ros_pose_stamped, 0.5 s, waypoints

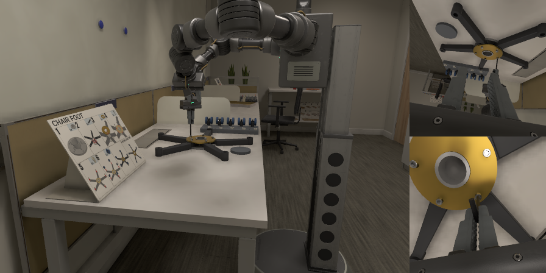R 587 -151 130, 0 0 -100, 72 69 0, 5. L 450 267 306, 0 -71 -71, 100 0 0, 30. Base. Camera 142 1365 429, 23 -94 -24, -97 -24 0
right_pose: {position: {x: 0.5872, y: -0.1515, z: 0.1297}, orientation: {x: -0.394, y: -0.919, z: 0.000, w: 0.002}}
right_gripper: {position: 0.0052}
left_pose: {position: {x: 0.4496, y: 0.2670, z: 0.3060}, orientation: {x: 0.653, y: 0.653, z: -0.272, w: 0.270}}
left_gripper: {position: 0.0296}
base: {forward: 0.0000, left: 0.0000, turn_left: 0.000}

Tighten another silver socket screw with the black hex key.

right_pose: {position: {x: 0.5882, y: -0.1510, z: 0.1275}, orientation: {x: -0.495, y: -0.869, z: -0.001, w: 0.001}}
right_gripper: {position: 0.0000}
left_pose: {position: {x: 0.4498, y: 0.2668, z: 0.3057}, orientation: {x: 0.653, y: 0.653, z: -0.272, w: 0.270}}
